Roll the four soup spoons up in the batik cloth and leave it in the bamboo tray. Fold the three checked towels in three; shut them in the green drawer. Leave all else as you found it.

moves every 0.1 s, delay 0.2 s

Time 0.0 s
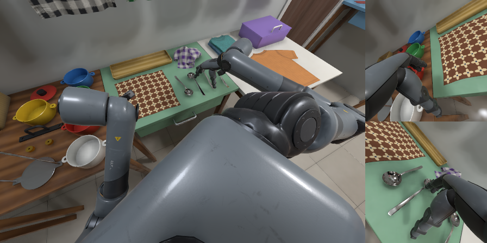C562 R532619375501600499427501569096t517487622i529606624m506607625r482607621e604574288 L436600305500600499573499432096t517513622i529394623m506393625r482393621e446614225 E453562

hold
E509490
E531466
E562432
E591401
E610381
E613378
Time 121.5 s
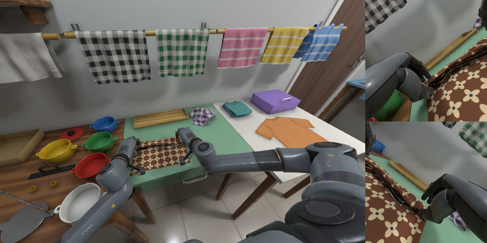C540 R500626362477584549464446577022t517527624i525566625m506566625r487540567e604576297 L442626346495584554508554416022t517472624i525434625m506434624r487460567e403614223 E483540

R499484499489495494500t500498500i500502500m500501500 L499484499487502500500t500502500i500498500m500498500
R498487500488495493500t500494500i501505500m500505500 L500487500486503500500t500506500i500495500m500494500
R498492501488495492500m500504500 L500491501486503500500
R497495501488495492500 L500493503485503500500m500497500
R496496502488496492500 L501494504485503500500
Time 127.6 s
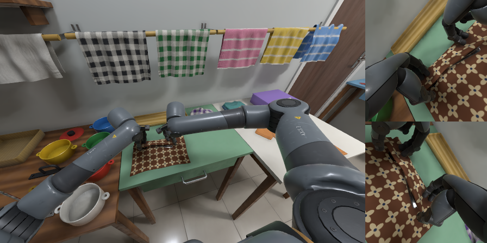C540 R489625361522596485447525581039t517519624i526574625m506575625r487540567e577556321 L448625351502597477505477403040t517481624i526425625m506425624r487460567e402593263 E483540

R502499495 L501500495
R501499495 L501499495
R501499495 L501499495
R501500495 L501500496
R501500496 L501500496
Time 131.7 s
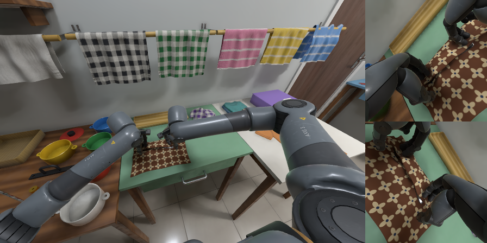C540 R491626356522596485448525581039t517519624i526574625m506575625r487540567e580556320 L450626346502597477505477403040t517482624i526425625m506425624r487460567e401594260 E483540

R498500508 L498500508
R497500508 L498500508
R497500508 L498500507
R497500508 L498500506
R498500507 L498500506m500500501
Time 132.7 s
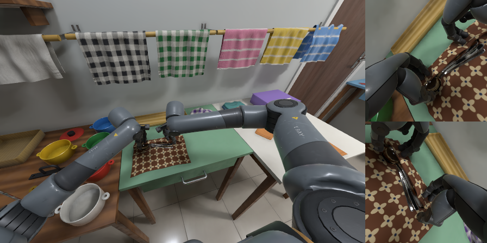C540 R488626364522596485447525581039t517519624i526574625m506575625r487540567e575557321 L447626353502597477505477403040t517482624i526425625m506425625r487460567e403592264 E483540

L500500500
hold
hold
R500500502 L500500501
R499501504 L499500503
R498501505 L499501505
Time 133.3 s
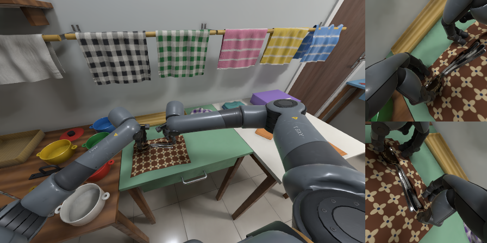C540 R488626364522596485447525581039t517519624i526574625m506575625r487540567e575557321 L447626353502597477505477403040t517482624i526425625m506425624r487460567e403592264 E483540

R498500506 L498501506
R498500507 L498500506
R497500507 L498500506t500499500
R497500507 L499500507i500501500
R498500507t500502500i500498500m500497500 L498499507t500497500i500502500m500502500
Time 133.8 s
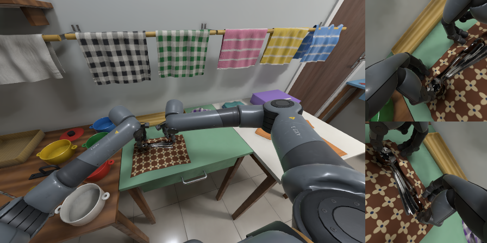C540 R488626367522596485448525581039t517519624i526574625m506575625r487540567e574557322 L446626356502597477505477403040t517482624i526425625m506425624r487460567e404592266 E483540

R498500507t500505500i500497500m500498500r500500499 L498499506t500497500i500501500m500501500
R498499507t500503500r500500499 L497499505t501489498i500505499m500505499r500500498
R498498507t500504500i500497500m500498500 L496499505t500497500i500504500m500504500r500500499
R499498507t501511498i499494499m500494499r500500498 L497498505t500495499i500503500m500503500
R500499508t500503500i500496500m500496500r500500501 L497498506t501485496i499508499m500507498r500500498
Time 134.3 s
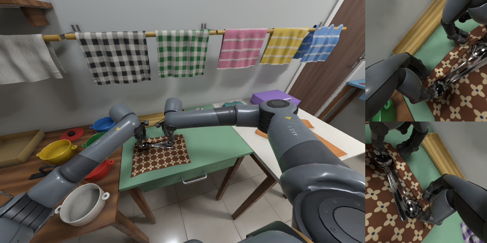C540 R486626371522596485447525581033t517522624i526572625m506573625r487540566e571558323 L445626359502597477505476403029t517474623i526429624m506428624r487460566e405591268 E483540

R500499508t500503499i500497499r500500501e497498501 L497499506t500498501i500503501m500503501r500500501
R500499508501501502500t501513496i499492498m500494498r500500499e499496501 L497499505501500500500t499501502i500503501m500503501
R500500507501502504500t500502500i500496500m500496500r500500501e502499500 L497500505502499500500t499503502i500503500m500502501
R501500506501502505500m500496501r500500501e506503498 L497500506504498500500t500498500i500505499m500505500
R501500506501502506500t499496502i500499501m500497501 L498501506505498500500t500496499i500503499m500502499
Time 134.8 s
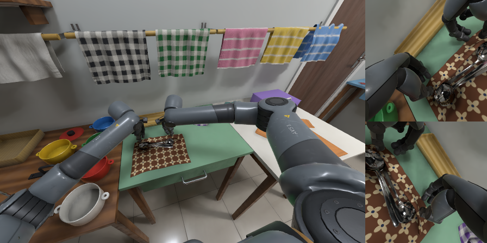C540 R486624376520597485448523582013t518535621i525563623m506565623r487540565e570556323 L444624362502597478505477403020t517470623i525434625m506434624r487460566e406589269 E483540

R501502506501503507500t500500501i500496500m500496500 L499503505505499501500t501485495i499508498m500506497r500500498
R501501506502503506500t500502501m500495500 L499503504504499501500t500497500i500503500m500504500r500500501
R501501504501502504500t500504500i500497500 L499502503503499500500m500502502r500500501
R501501502501501503500t500505499m500498499r500500499 L499501502502499500500i500500502m500501502r500500501
Rt501512496i499494498m500495497r500500497 Lt500498499i500501500m500501499r500500499
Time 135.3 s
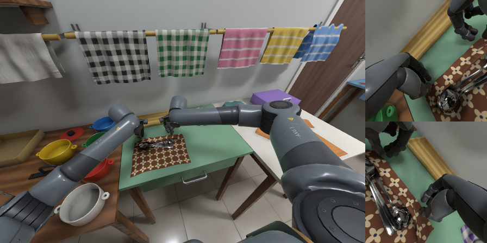C540 R486625379509599487449516585010t517532624i525559624m506560625r487540567e573558322 L442626365501599485508485401004t517462622i525442624m506441623r487460566e406590268 E483540

Rt500501500i500499500m500499500r500501500 L500500500501500500500t500500501i500501500m500501500r500500499
Rt500504499i500498499m500498500r500500499 L500500500t500496499i500503499m500503499
Rt501508498i500496499m500496499r500500497 Lt501491497i500505498m500506498r500500497
Rt500496502i500502501m500502501r500500501 Lt500502500i500499500m500500501r500500501
Lt500505502i500497501
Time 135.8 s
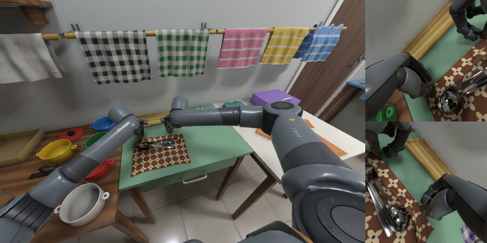C540 R486625379507599488450514585000t517540622i524555623m506556623r487541565e574559322 L442626366502599487508487401002t517461622i524443624m506443624r487460566e405591268 E483540

Rt499494502r500500503 Lm500497501r500500502
R502499499 L499500499
R504498498i500501500 L497499497
R508498497501501500500 L496498495
R510498496 L495499494501500500500
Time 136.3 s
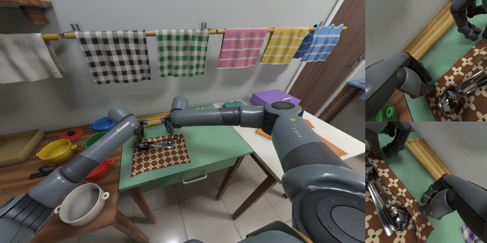C540 R487625379507599488449514585005t517536624i524558625m506558624r487540567e575559321 L442626366501599487509487401006t517464624i525442624m506442624r487460567e405591268 E483540

R511498495501501501500 L495499493
R511498494501501501500 L495499492501500500500
R510498493501501501500 L496499492502500500500
R510499493501501501500 L496500492
R509501493 L497501492501500500500
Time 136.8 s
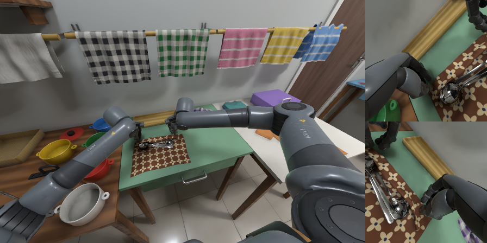C540 R492624376506599490451512586006t517536624i525558625m506558625r487540567e580558319 L439625362501599489509489401006t517464624i525442624m506442624r487460567e402592264 E483540

R508503493501501500500 L497503492501500500500e493501491
R506505494 L498505493501500500500
R504507495501500501500 L499506494501500500500
R502506496 L500506496
R502504498 L500504498
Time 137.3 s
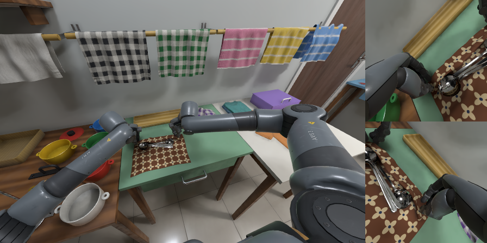C540 R496626373505600491452510587006t517536624i525558625m506558625r487540567e586558316 L438627358501600491509491401006t517464624i525442624m506442624r487460567e399593260 E483540

R501502499
L500501499
hold
hold
hold
hold
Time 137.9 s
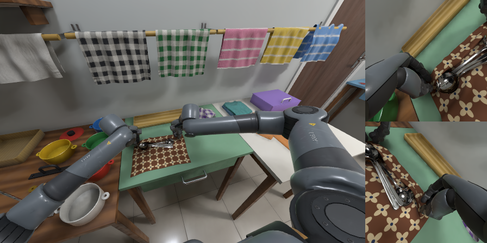C540 R497628372504600492452509587006t517536624i525558625m506558625r487540567e587559316 L438628357501600492509492401006t517464624i525442624m506442624r487460567e399594258 E483540

hold
L500500500
R500501500
L500501500
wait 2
R500500499 L500501499
R500501499
hold
L500500500
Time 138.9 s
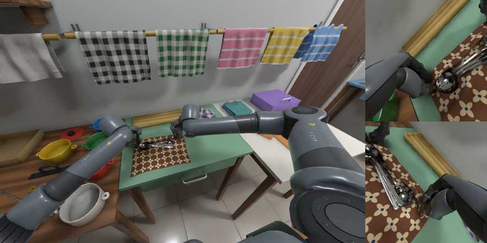C540 R497628372504600492452509587006t517536624i525558625m506558625r487540567e587559316 L438629357501600492509492401006t517464624i525442624m506442624r487460567e399594258 E483540

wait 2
R500500501 L500500501
R500500503 L500500502
R499500505 L499501504
R498500507 L498501507
R498501509 L497500508
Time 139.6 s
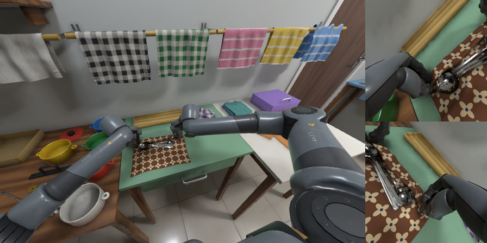C540 R497628373504600492452509587006t517536624i525558625m506558625r487540567e587559316 L438629358501600492509492401006t517464624i525442624m506442624r487460567e399594258 E483540

R498501509 L497500508
R498500509 L497501507
R497500508 L498501507
R497501508 L498500507
R498501509 L498500508
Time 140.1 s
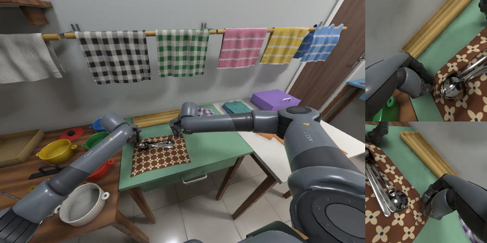C540 R496629378504600492452509587006t517536624i525558625m506558625r487540567e584560317 L436630362501600491509491401006t517464624i525442624m506442624r487460567e400594260 E483540

R498500509 L497501508
R498500508 L498501506
R498500506 L498500505
R499500504 L499500504
R500500502
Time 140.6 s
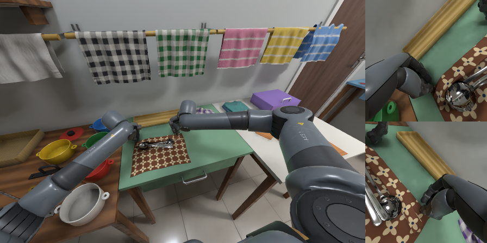C540 R495629382504600492452509587006t517536624i525558625m506558625r487540567e581561318 L435630366501600491509491401006t517464624i525442624m506442624r487460567e402593263 E483540

R500500501
hold
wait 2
R500498499 L500498499
R500496497 L501496497
R501494495 L502494494
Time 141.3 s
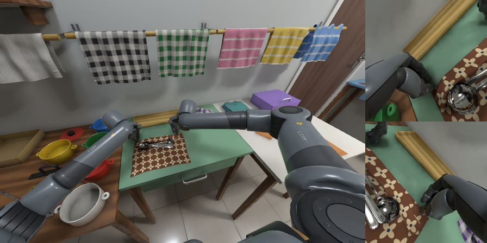C540 R494629383504600492452509587006t517536624i525558625m506558625r487540567e580561319 L435630367501600492509492401006t517464624i525442624m506442624r487460567e402592264 E483540

R501493493 L503493493
R501495491498501499500 L504494492499500500500
R501498489497500498500 L504497492496500500500
R502500489496500497500 L504500493495500500500
R502501489495500497500 L504500494494500500500
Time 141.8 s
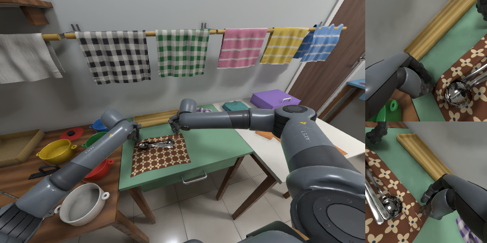C540 R495626380504599491452510587006t517536624i525558625m506558625r487540567e582560318 L436627364501600491509491401006t517464624i525442624m506442624r487460567e401592263 E483540

R503501489494500497500 L504501493494500499500
R503501490494500497500 L503502493494500499500
R502503492496500497500 L503504493495500500500
R501505494497500498500 L502505494496500500500
R501505496498500499500 L502505495
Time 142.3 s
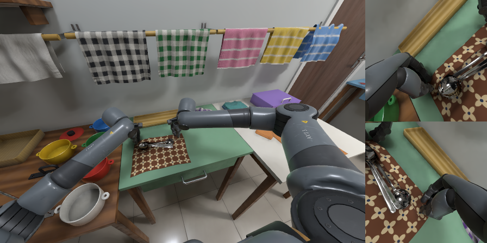C540 R496627374509598482453520586006t517536624i525558625m506558625r487540567e582558318 L438628359502598481509481402006t517464624i525442624m506442624r487460567e402592264 E483540

R501503498 L501504497
L501502499499500500500
R500500499
L500500500
hold
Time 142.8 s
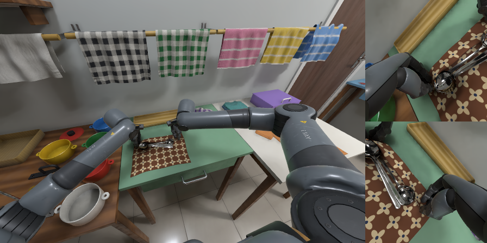C540 R497629372511597479454524585006t517536624i525558625m506558625r487540567e581559319 L439630357502597477509477403006t517464624i525442624m506442624r487460567e402592264 E483540

hold
R500500500
R500501500 L500501500
hold
R500501500 L500501499
L500501499
R500501499
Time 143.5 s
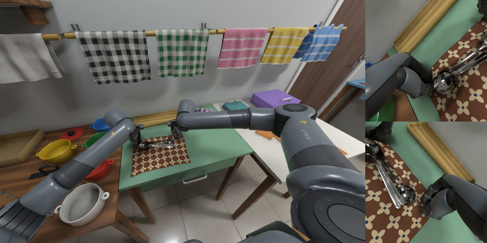C540 R497629372511597479454524585006t517536624i525558625m506558625r487540567e581559319 L439631357502597476509476403006t517464624i525442624m506442624r487460567e402592264 E483540

R500501499 L500501500
L500502500
R500501500 L500502499
L500502499
R500501500
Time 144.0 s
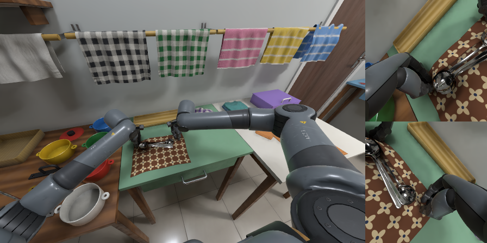C540 R497630371511597479454524585006t517536624i525558625m506558625r487540567e581559319 L439631357502597477509476403006t517464624i524442624m506442624r487460567e402592264 E483540

R500502500499500500500
Li500499501m500499501
R501501499
hold
R500501500
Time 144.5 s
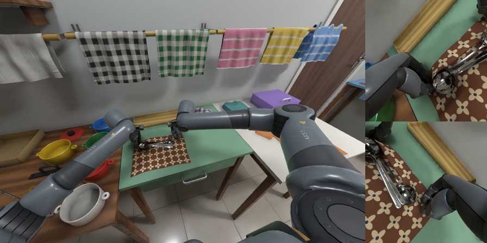C540 R496630372511597478453524585005t517536624i524558624m506558624r487540567e581559319 L439631357502597477509477403006t517464624i524443624m506442624r487460567e402593264 E483540

Li500498501
hold
Li500498500
R500501502 L499502501i500497500
R499501504 L499501503
R498501506i500502501 L498501505
R498501508 L498502506
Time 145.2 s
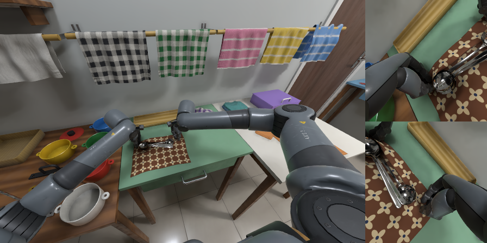C540 R497630372511597478454524585005t517536624i524557624m506558624r487540567e581559319 L439631358502597477509477403006t517464624i524442624m506442625r487460567e402592264 E483540

R499501508m500501501 L497502507
R498502508 L497502507
R498502509i500503501 L498502507
R498502509 L498502507m500498500
R498502509 L497502507
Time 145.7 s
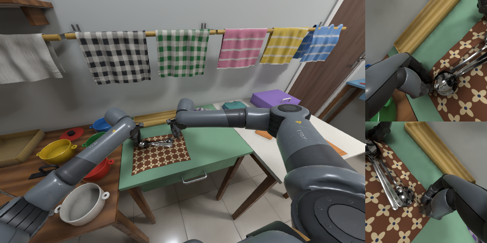C540 R496630376511597478454524585005t517536624i524557624m506557624r487540567e579560320 L438631361502597476509476403006t517464624i524442624m506442625r487460567e403591266 E483540

R498502508i500504501 L497502507i500497501
R499503508 L498502507
R499502507m500502501 L498503506m500499501
R499502506 L498503505
R499502504i500504501 L498502504
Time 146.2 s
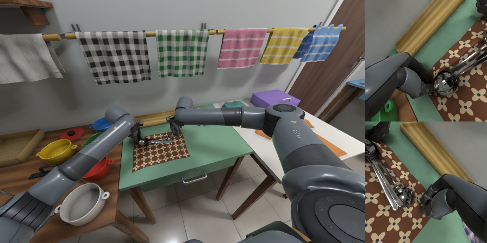C540 R495630380511597478453524585005t517536624i524557624m506557625r487540567e576561321 L437631364502597477508476403006t517464624i524442624m506442624r487460567e405590269 E483540

hold
Li500496501
Ri500504501m500502500
hold
Lt500501500m500498501
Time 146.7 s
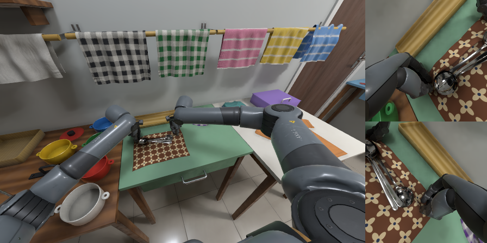C540 R494630381511597478454524585005t517536624i524558625m506558625r487540567e575561321 L436631365502597477509477403006t517464624i524442624m506442624r487460567e406590269 E483540

R501503501501500500500t500499500i500505501m500502501 L500503500501500500500i500495502
R501503500502500500500i500504501 L500503499502500500500
R502503498503500501500t500497500i501507501m500504501 L500503498503500500500t500502500i501493501m500496501
R502503498504500503500t500499500i500505501m500502501 L500504497505500500500t500499500i500495501m500498501
R502503498505500503500t500497500i501508500m500505500 L500504497506500501500t500503500i501492501m500494501
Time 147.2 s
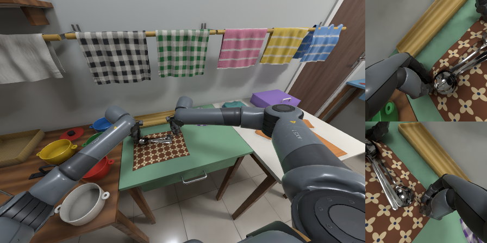C540 R494630381511598481453522586008t517535624i525559625m506559625r487540567e575561321 L436631365502598479509479403008t517465624i525441625m506441625r487460567e405590269 E483540

R502503497505500503500t501500500i500505500m500503500 L500504497506500501500t500501500i500494501m500497500
R502503497505500503500t500496500i501508500m500506500 L499504496506500500500t500505500i501491500m500493500
R503503497505500503500t500498500i500505501m500504500 L499504496506499500500t500501500i501494500m500496500
R502503498504500503500t500496500i501506501m500505500 L500504497504499501500t500503500i501492500m500494500
R501502499503500502500t500498500 L500503499503500500500
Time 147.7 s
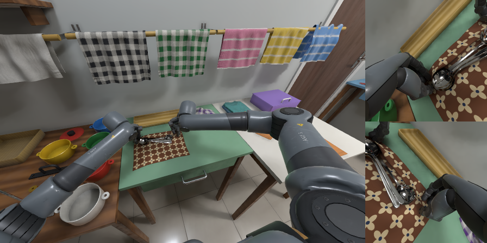C540 R495630380505599491452511587017t517532624i525566624m506564624r487540567e581562319 L436631364502600491509491401017t517469624i525435625m506436624r487460567e402594263 E483540

R501503500i500503500
L499503500500500500500i500498501m500498501
R500502500i500501501m500500501 Lt500495499i500499500m500499500
Ri500500501m500499501 Lt501490498i500503500m500503500r500500498
Lt501487497i500505499m500505499r500500497
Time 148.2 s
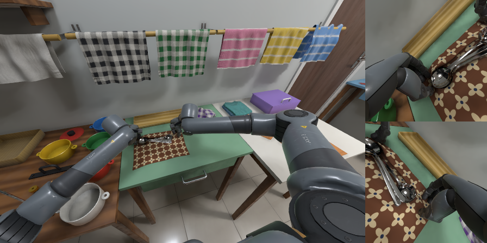C540 R496630380503600495452506587022t517529624i525568624m506568624r487540567e584563317 L436631363501600495509495401022t517470624i525431625m506432624r487460567e401595260 E483540

Ri500499500m500499500 Lt501490497i500505499m500505499r500500497
Rm500499500 Lt500496498r500500497
Ri500499500m500498500 Lt500502500i500500501r500500497
R501503499 L500502499t499505502i500499501m500499501r500500497
Ri500499500 L500503499t499505502i500498501m500498501r500500497
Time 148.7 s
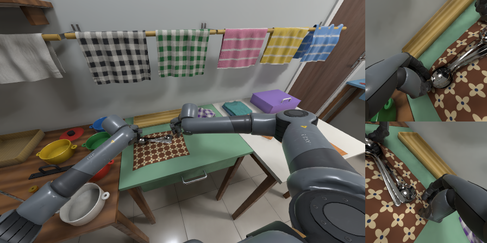C540 R496630379503600495452506587020t517529624i525566625m506566625r487540567e584563317 L436632363501600495509495401004t518457620i525437623m506438623r487460563e401595260 E483540

Lr500499499
R500504500 L500504500t500502501r500499501
Lt500502501r500500502
Lr500500502
Lr500500502
Lt500501500r500500502
Lr500500502
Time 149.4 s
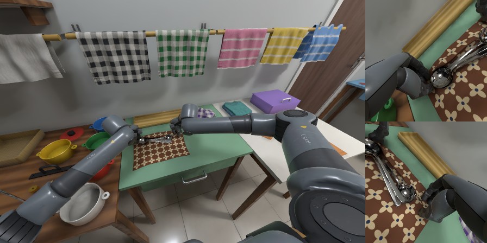C540 R495630380503600495452506587019t517529624i525565625m506564624r487540567e584563317 L436632363501600495509495401012t517464623i525436624m506437624r487459562e401595260 E483540

hold
Rt500498500i500502500m500503501 Lr500500501
R500504501i500503500 L500504501t500503501i500498501m500498501r500501501
R500504502t500497500i500504500m500505501 L500504502t500506501i500497501m500497501r500501502
R499504502t500497500i501506500m500507501 L500504503t500510500i500495500m500494501r500500502
R499504503t500497500m500507501 L500504503t500506500i500496501m500497501
R499504503t500496500i501508500m500509501 L499504503t500507500i501492501m500492501r500500501
R499504503m500508501 L499504503t500503500m500494501
